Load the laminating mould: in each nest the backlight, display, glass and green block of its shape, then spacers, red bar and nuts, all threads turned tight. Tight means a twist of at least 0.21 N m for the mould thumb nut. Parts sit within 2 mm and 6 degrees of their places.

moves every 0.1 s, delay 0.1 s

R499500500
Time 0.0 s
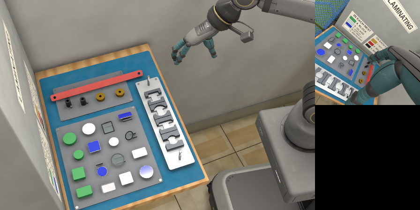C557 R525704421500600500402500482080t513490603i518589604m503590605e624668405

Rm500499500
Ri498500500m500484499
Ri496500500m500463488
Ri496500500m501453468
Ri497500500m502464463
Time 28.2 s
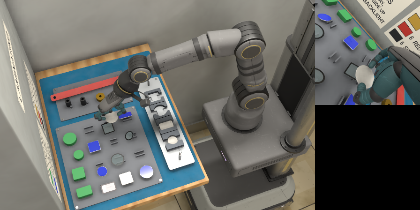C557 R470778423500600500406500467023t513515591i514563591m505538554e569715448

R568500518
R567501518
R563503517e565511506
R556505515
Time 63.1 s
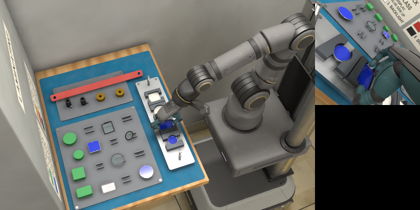C557 R508785418500600499406500466029t513511591i513568592m505537559e602719458

hold
R499496500
R499490500m500500501
R495484492
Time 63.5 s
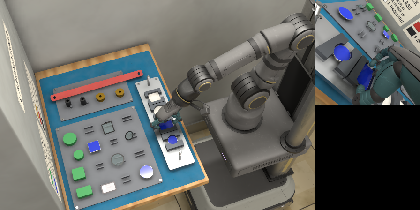C557 R508784418500600499406500466029t513511591i513568592m505537562e602719458

R490482477
R483486460501501500500t500499500
R478492446
R475497438
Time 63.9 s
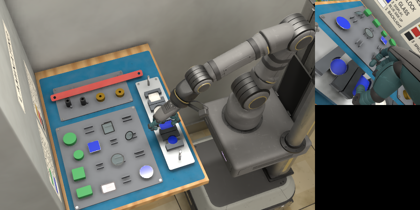C557 R505779410500600500406500466029t513510591i513568592m505537562e596717454

R474499435
R474502436
R476505440
R480510452
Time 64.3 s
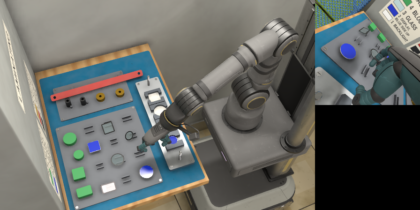C557 R497779389500600501406501467030t513510591i513568592m505537562e579714446

R487515469
R494515485
hold
R499504499
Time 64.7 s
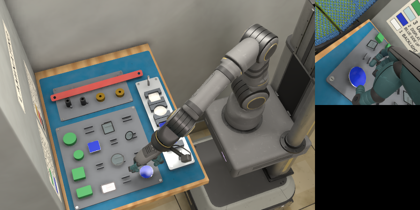C557 R493783379500600500406500467030t513510591i513568592m505537562e570715443

hold
hold
hold
R499503501
R500507501
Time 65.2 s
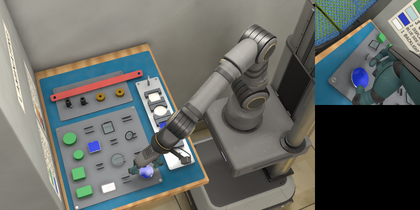C557 R492784378500600500406500467030t513510591i513568592m505537562e570715443

R500510501
R500510500
R499507500
R499505500
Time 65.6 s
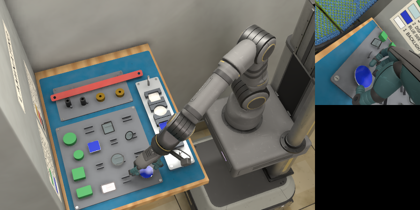C557 R493787378500600500406500467030t513510591i513568592m505537562e569715443

hold
hold
hold
Rt500501500i500497500
Rt500503500i500495500
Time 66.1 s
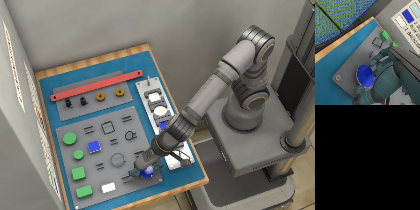C557 R492788378500600500406500467029t513510591i513568592m505537562e569715442

Rt500504500
Rt501506500i501495500
Rt500502500i500499500
Rt500501499i500498499m500500499
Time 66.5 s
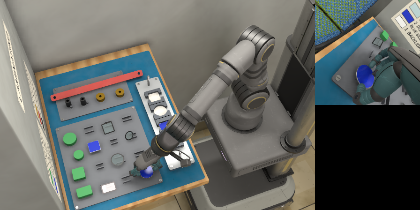C557 R492788378500600500406500467024t513514591i514564592m505537562e569715442

Rt500503499i501496499m500500497
Rt500503499
Rt500504499m500500497
Ri500496499m500500497
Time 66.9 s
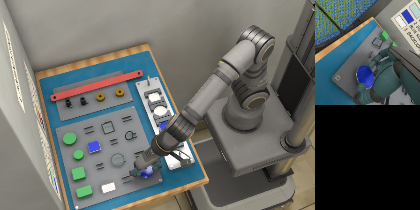C557 R492787378500600500406500467023t513514590i514563591m505537559e569715442

hold
Rm500500497
hold
R499498501
R499494501m500500498
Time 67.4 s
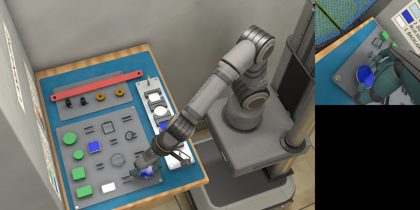C557 R493787378500600500406500467023t513515591i514563591m505537556e569715442

R500485503
R501475506
R503473518
R507478535
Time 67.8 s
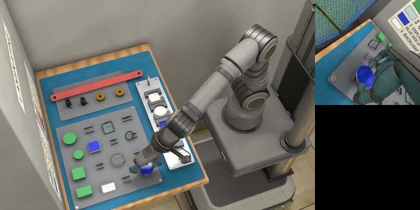C557 R493781380500600500406500467022t513515591i514563591m506537554e572715444

R510486551
R512493560
R513497563
R513499564
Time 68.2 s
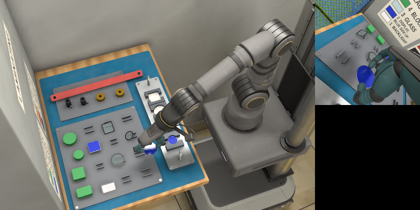C557 R496778398499600500406499467022t513515591i514563591m506537554e586715449

R513500564
R513500564
R512502561
R511504556
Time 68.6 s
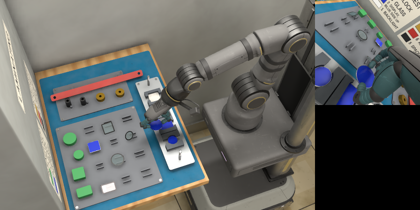C557 R501778419499600499406499467022t513515591i514563591m506537554e598717455

R509507545
R506510530
R503510517
hold
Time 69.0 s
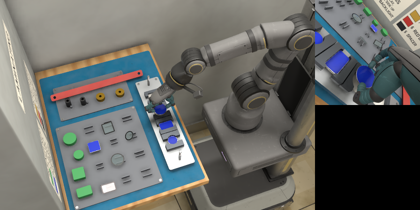C557 R503781431500600500406500467022t513515591i514563591m506537554e602719458

hold
hold
hold
R499502499
R499504499
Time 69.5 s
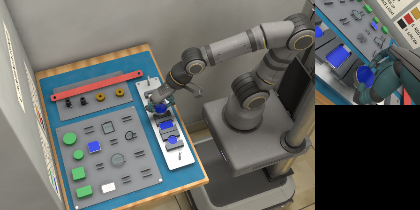C557 R503781432500600500406500467022t513515591i514563591m506537554e602719458

R499507499
R499508499
R499508500
R500507500
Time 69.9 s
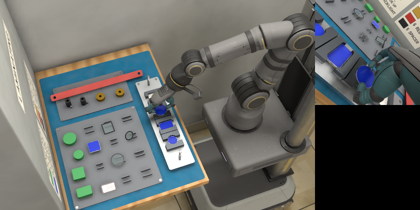C557 R503784431500600500406500467022t513515591i513563591m506537554e602719458

hold
hold
hold
R499500500
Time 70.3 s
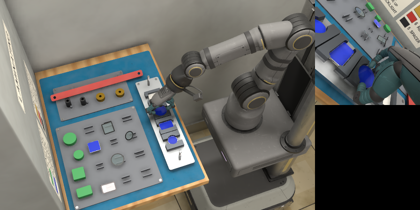C557 R503785431500600500406500467022t513515591i513563592m506537554e602719458

Ri500496499
Rt500501500i500499500
Rt500499500i500501500
Rt500498500i500502500
Rt499498500i500502500
Rt499498500i499503500m500500502
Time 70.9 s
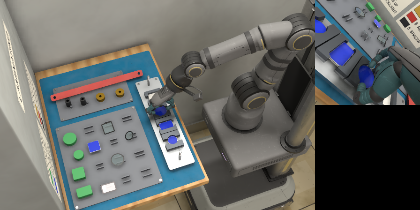C557 R503785431500600500406500467024t513514591i513564592m506537554e602719458

Rt500498500m500500505
Ri500502500m500500505
Rm500500505
Rm500500504
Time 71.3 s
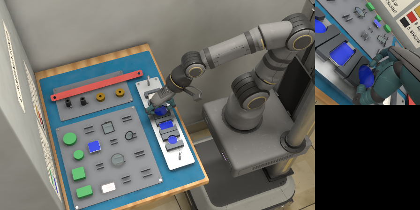C557 R503785431500600500406500467028t513511591i513567592m505537559e602719458

hold
hold
R499498500
R499493500
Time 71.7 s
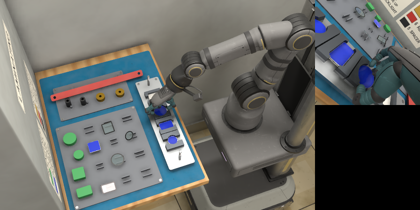C557 R503785431500600500406500467028t513511591i513567592m505537562e602719458

R497488499
R486484493
R473484485t500502500i500498500
R458488476i500497499
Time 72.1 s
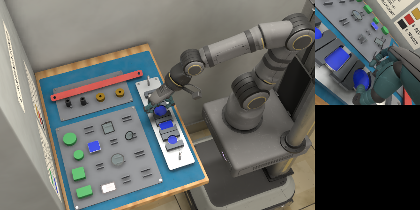C557 R500780429500600500406500467027t513512591i513567592m505537562e599718457

R449494470i500499500
R444498467
R442500466
R441500466
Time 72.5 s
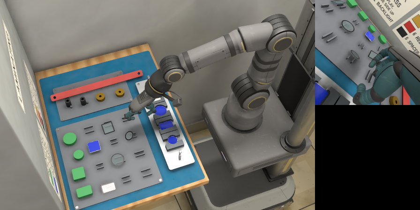C557 R483779419501600501406501467025t513513591i513566592m505537562e580714451

R441500466
R441500466
R442501467
R446505469
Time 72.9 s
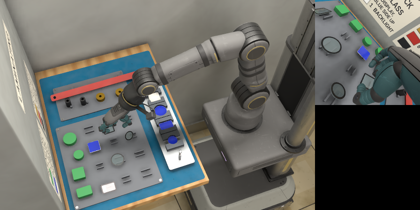C557 R464779408501600501406501467025t513513591i513566592m505537562e561717443

R453509473
R467514481
R481515490
R492511496
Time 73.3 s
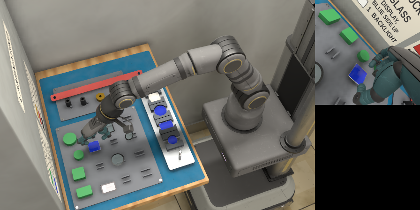C557 R452783400500600500406501467025t513513591i513566592m505537562e548723438

hold
R500502500500500500500
hold
hold
hold
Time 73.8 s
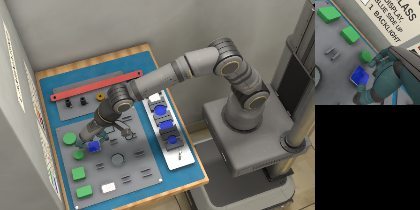C557 R451784400500600500406500467025t513513591i513566592m505537562e547723438

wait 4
R500503501
R500506501
R500509501
R500509500
R500508500
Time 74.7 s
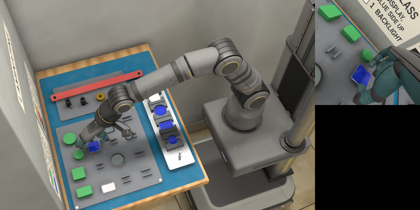C557 R451786400500600500406500467025t513513591i513566592m505537562e547723438

R500505500
hold
hold
hold
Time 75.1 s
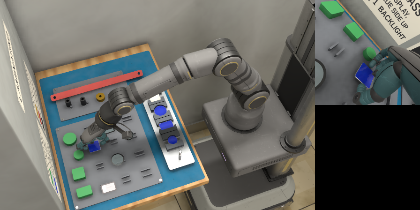C557 R451788400500600500406500467025t513513591i513566592m505537562e547723438

Rt501504500i501495500
hold
Ri501495500
Ri500496500
Rt500498500i500499500
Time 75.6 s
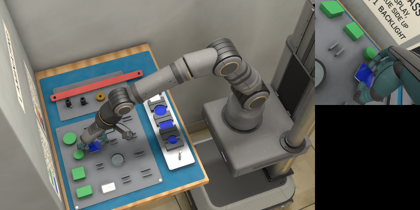C557 R451788400500600500406500467020t514516591i514561592m505537562e547723438

Rt500501499i500497498m500500498
Rm500500497
Rt500504499i500496499
Rm500500497
hold
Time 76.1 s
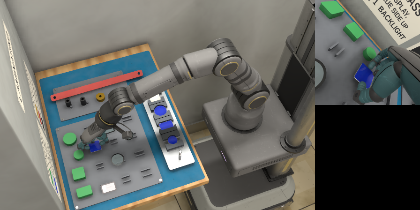C557 R451788400500600500406500467019t514516590i514560591m506537559e547723438

Rm500500497
Ri501495499
R500500501
R500495501m500500498
R501487501
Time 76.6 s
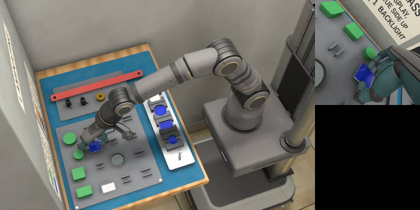C557 R451787400500600500406500467019t514517591i514560592m506537556e547723438

R506477506
R514471513
R528475527
R540484539
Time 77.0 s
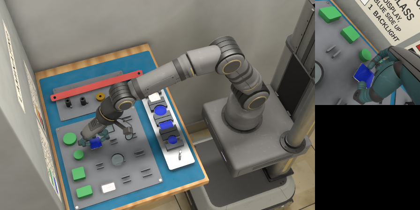C557 R454781403500600500406500467019t514517591i514560592m506537554e552720440

R549493547
R553498550
R554500551
R554500551
